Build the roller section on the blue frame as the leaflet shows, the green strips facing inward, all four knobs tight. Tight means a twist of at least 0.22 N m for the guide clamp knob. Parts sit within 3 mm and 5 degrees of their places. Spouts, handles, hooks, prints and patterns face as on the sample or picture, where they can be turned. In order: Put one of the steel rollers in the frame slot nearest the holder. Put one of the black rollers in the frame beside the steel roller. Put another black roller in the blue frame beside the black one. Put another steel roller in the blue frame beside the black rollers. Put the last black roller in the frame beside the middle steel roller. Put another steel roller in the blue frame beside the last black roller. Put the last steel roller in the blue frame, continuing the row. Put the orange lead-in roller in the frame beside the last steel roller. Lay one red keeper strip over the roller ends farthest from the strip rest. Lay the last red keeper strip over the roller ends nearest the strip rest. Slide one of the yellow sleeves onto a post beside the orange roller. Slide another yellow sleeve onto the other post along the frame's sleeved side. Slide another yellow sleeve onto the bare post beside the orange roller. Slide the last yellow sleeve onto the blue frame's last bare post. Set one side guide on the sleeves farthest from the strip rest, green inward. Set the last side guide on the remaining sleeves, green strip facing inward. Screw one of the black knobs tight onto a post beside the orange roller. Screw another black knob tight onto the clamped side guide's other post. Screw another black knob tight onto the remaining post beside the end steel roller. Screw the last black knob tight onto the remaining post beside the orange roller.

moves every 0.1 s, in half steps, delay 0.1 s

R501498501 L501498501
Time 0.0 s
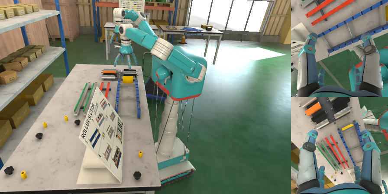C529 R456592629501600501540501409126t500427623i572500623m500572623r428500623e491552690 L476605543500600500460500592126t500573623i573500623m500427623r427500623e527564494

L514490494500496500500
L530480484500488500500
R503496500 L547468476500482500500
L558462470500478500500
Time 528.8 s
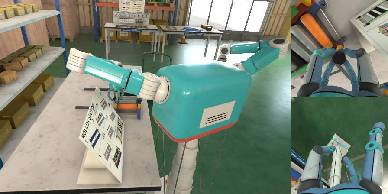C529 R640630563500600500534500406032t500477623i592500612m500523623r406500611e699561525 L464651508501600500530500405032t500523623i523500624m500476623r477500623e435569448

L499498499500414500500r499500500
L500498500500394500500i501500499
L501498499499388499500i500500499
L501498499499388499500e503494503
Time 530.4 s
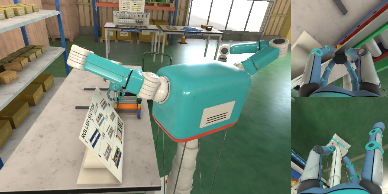C529 R640630563500600500534500406032t500477623i592500612m500523623r406500611e699561525 L463651508501600500477500597040t500527623i526500623m500473623r473500623e436566449

L500496500499388499500
L500498497499390499500
L500498497500390500500t500496500i496500500m500504500r503500500e504492504
L501498499499388501500t500495500i495500500m500505500r504500500
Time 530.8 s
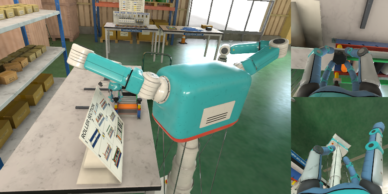C529 R640630563500600500534500406032t500477623i592500612m500523623r406500611e699561525 L463651508501600500413501550040t500527623i526500623m500473623r473500623e436565449

L503496500499396499500t500495500m500505500
L500498500499438499500t500495500i495500500m500505500r504500500
L499498499500490500500t500499500r504500500
L499498499501546501500t500501500i499500500m500501500r504500500
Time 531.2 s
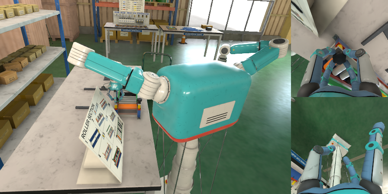C529 R640630563500600500534500406032t500477623i592500612m500523623r406500611e699561525 L463651508501600500400501494030t500521623i522500623m500477624r477500623e436564450

L500498500501588501500t500494497i491500496m500510496r508500497e500500500
L501498499500608500500t500487494i482500491m500519491r517500492
L500498497500612500500t500487494i482500491
L500498497500612500500t500488495
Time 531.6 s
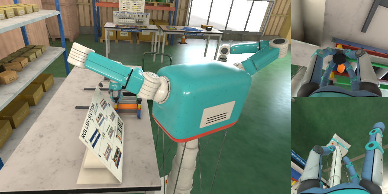C529 R640630563500600500534500406032t500477623i592500612m500523623r406500611e699561525 L464651508501600500416501554028t500520623i520500623m500479623r479500623e436564450

L500496497501612501500e500504500
L500496497501610501500t500487494i481500491m500520490r518500491
L500496497500610500500t500485493i479500489m500522488r521500489
L500496497500612500500t500484492i477500488m500524487r523500488e499502499
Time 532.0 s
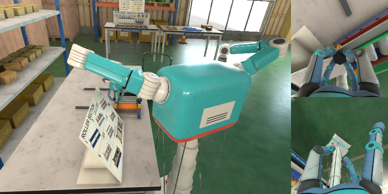C529 R640630563500600500534500406032t500477623i592500612m500523623r406500611e700561525 L463651508501600500482500598027t500520623i520500623m500479623r479500623e436566449

L500496497500612500500
L500496497501612501500
L500496497501610501500
L500496497500610500500e499498496
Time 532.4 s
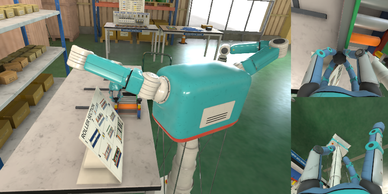C529 R640630563500600500534500406032t500477623i592500612m500523623r406500611e699561525 L464651508501600500560499580027t500520623i520500623m500479623r479500623e436567449

L500496497500612500500
L500496497500612500500
L499496496501610501500
L499496496501610501500e500500497
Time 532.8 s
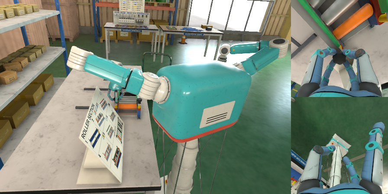C529 R640630563500600500534500406032t500477623i592500612m500523623r406500611e699561525 L464651508501600500599499512027t500520623i520500623m500479623r479500623e435568449

L497496497500612500500
L499496499500612500500
L499496499500610500500
L497496497501610501500e500500500
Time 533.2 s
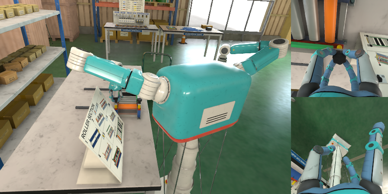C529 R640630563500600500534500406032t500477623i592500612m500523623r406500611e700561525 L464651508501600500583499444027t500520623i520500623m500479623r479500622e435569448

L499496499501604501500
L499496499500566500500
L499496499500526500500
hold
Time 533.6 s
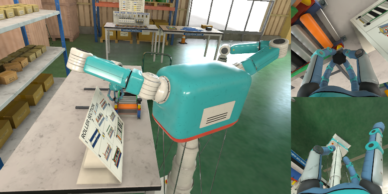C529 R640630563500600500534500406032t500477623i592500612m500523623r406500611e699561525 L464651508501600500527499404027t500520623i520500623m500479623r480500622e435569448

hold
L499496499500496500500t500487494i482500491m500518491r517500492
Lt500496499i493500498m500506498r506500498
L499496499500494500500t500501500i501500500m500499500r499500500
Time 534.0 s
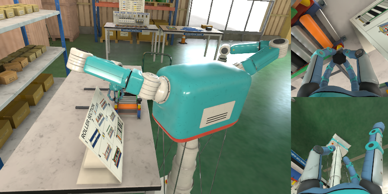C529 R640630563500600500534500406032t500477623i592500612m500523623r406500611e699561525 L464651508501600500527499404027t500520623i520500623m500479623r479500623e435569448

L499498499500486500500t500502500i502500500m500498500r498500500
L499498499500450500500t500503500i503500500m500497500r497500500
L499498499500412500500t500503500i503500500m500497500r497500500e503494503
L501498499500394500500
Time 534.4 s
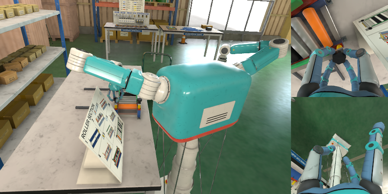C529 R640630563500600500534500406032t500477623i592500612m500523623r406500611e699561525 L463651508501600500551499414033t500523623i524500624m500476623r477500623e435569448

L503498500500390500500i501500499
L501498499500390500500t500501500r499500500
L499498499500388500500t500501500i501500500m500499500r499500500e503494503
L500498500500388500500t500501500r499500500
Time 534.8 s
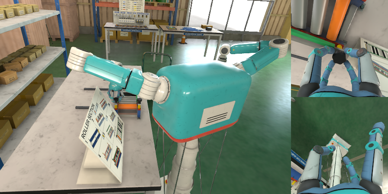C529 R640630563500600500534500406032t500477623i592500612m500523623r406500611e699561525 L463651508501600500597499477037t500525623i525500623m500474623r475500623e435568448

L501496499500390500500t500501500r499500500
L501496499499390499500t500501500r499500500
L500498497499390499500e503494503
L500498500500390500500
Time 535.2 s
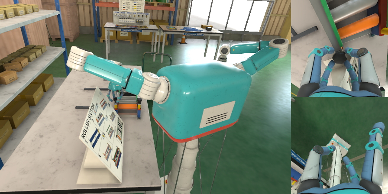C529 R640630563500600500534500406032t500477623i592500612m500523623r406500611e700561525 L463651508501600500583499555039t500526623i526500623m500474623r474500623e435568449

L500496500500390500500
L501496499500388500500
L501498499500388500500e501494501
L501498499500390500500
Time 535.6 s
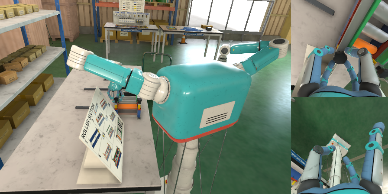C529 R640630563500600500534500406032t500477623i592500612m500523623r406500611e700561525 L463651508501600500517500599039t500526623i526500623m500474623r474500623e436567449

L500498500499390499500
L499498499499388499500e504496507
L499498499499388499500
L501496499500388500500
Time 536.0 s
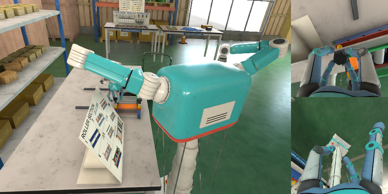C529 R640630563500600500534500406032t500477623i592500612m500523623r406500611e700561525 L463651508501600500440501580039t500526623i526500623m500474623r474500623e436566449

L501498499499390501500t500496500i495500500m500505500r504500500
L501498499499390501500t500495500r505500500e504492507
L500498500499398499500t500495500i495500500m500506500
L500496500500438500500t500495500i495500500m500505500r505500500
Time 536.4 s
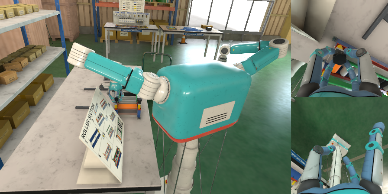C529 R640630563500600500534500406032t500477623i592500612m500523623r406500611e700561525 L463651508501600500401501512032t500523623i523500623m500477624r476500623e436564450

L499496499500488500500t500497499i495500498m500505498r504500498
L501498499500546500500t500492496i487500494m500514494r512500495
L501498499500588500500t500487493i480500490m500521489r520500490
L500498500501608501500t500486493i479500489m500523488r522500489e499500499
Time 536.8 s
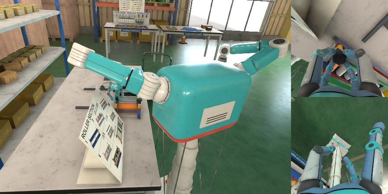C529 R640630563500600500534500406032t500477623i592500612m500523623r406500611e700561525 L463651508501600500402501517029t500521623i520500623m500478623r478500623e436564450

L501496499503610500500t500486493i479500489
L501496499500612500500m500523488
L500496497500610500500t500486493r522500489
L500496497500612500500t500485492i478500488m500524487r523500488e499498496
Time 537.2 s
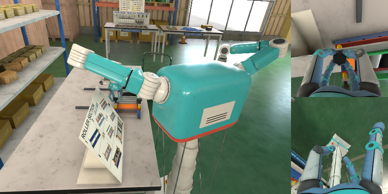C529 R640630563500600500534500406032t500477623i592500612m500523623r406500611e699561525 L463651508501600500445501583027t500520622i520500623m500479623r479500623e436565450

L500496497501612501500
L500496497501610501500
L500496497500610500500
L500496497500612500500
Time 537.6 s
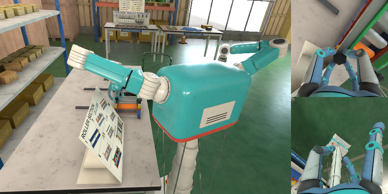C529 R640630563500600500534500406032t500477623i592500612m500523623r406500611e699561525 L464652508501600500523500597027t500520622i520500623m500479623r479500623e436566449

L500496497500612500500e499498496
L500494497503610500500
L500494497501610501500
L499496496500612500500
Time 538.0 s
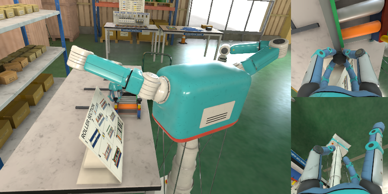C529 R640631563500600500534500406032t500477623i592500612m500523623r406500611e700561525 L464652508501600500586499550027t500520622i520500623m500479623r479500622e435567449

L499496496500612500500e500502500
L499494496500610500500
L499494496501610501500
L497494497501610501500
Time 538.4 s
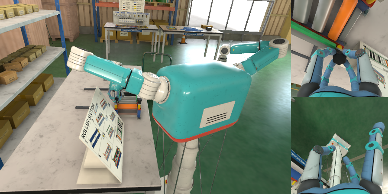C529 R640630563500600500534500406032t500477623i592500612m500523623r406500611e700561525 L464652508501600500596499471027t500520622i520500623m500479623r479500622e435568449

L497494497500612500500e499498496
L499494499500612500500
L499494499501604501500
L499494499501566501500
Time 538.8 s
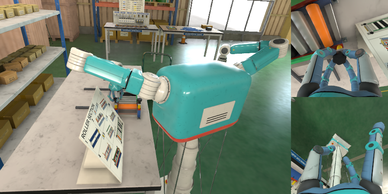C529 R640630563500600500534500406032t500477623i592500612m500523623r406500611e700561525 L464652508501600500545499411027t500520622i520500623m500479623r479500622e435569449

hold
L499494499500504500500
hold
hold
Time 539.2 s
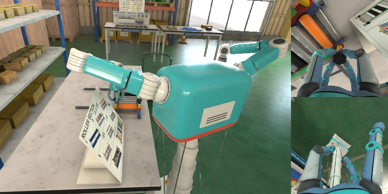C529 R640630563500600500534500406032t500477623i592500612m500523623r406500611e699561525 L464652508501600500526500403027t500520622i520500623m500479623r479500622e435570448

L499494499500496500500t500489495i482500491m500518491r517500492
L499496499500494500500t500496499i494500498m500507498r506500498
L499496499500494500500t500501500i501500500m500499500r499500500
L499496499500486500500t500502500i502500500m500498500r498500500
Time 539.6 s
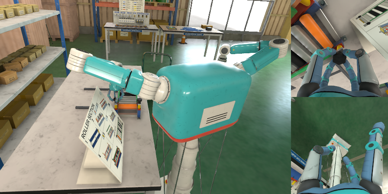C529 R640630563500600500534500406032t500477623i592500612m500523623r406500611e699561525 L464652508501600500528500404029t500521623i521500623m500479623r479500623e435570448

L499498499500450500500t500503500i503500500m500497500r497500500e501496501
L499498499500412500500t500503500r497500500
L501498499500394500500m500498500
L501498499499390499500e503494503
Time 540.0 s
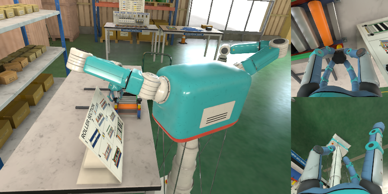C529 R640630563500600500534500406032t500477623i592500612m500523623r406500611e699561525 L463652508501600500559500419034t500524623i524500623m500476623r476500623e435569448

L500498500499390499500
L500496500500390500500
L501496499500388500500i502500500m500499500
L501498499500388500500t500501500r499500500e501492501
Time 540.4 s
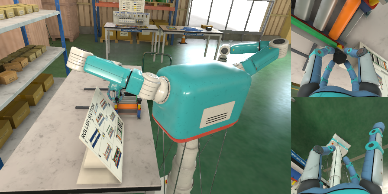C529 R640630563500600500534500406032t500477623i592500612m500523623r406500611e700561525 L463651508501600500600499497037t500525623i525500623m500475624r475500623e435568448

L501498499499390499500
L500496500499390499500
L499498499500388500500t500501500
L500498497499388501500e503492503
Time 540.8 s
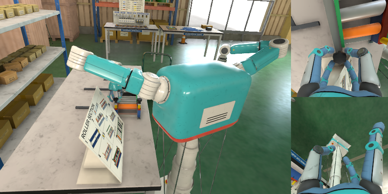C529 R640630563500600500534500406032t500477623i592500612m500523623r406500611e699561525 L463651508501600500570499571038t500526623i526500623m500474624r474500623e435567449

L501498499500390500500
L501496501500390500500
L500498500499390499500
L500498497499390499500e503492503
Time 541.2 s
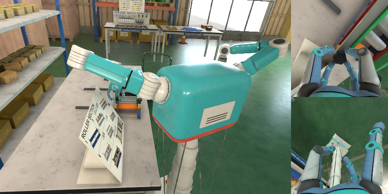C529 R640630563500600500534500406032t500477623i592500612m500523623r406500611e700561525 L463651508501600500497500600039t500527623i526500623m500474624r474500623e436566449

L501498499500388500500
L501496499499388501500
L501498499499390499500
L500498500500390500500t500496500i495500500m500505500r504500500e503492503
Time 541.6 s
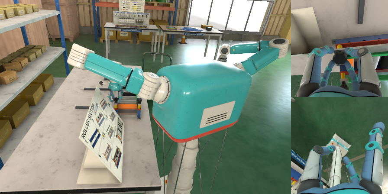C529 R640630563500600500534500406032t500477623i592500612m500523623r406500611e700561525 L464651508501600500432501573039t500527623i526500623m500474624r474500623e436565449

L499498499500390500500t500495500m500506500r505500500
L501496499500398500500i494500500m500506500
L501498499499438499500t500495500i495500499m500502499r505500500
L499498499500488500500t500497499i494500498m500507497r506500498
